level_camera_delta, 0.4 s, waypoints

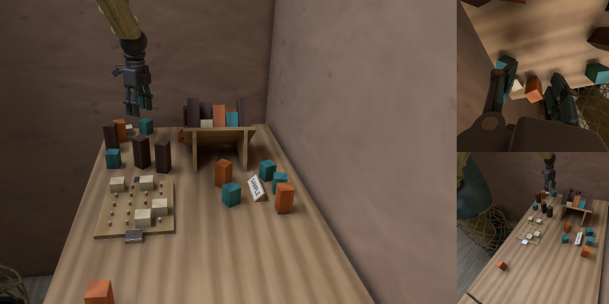R -302 457 1182, -1 100 0, -40 0 -92, 62. Base. Camera 591, 1 47 88, 100 -3 0

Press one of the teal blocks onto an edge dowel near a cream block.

R499528574501511499500 B500500500
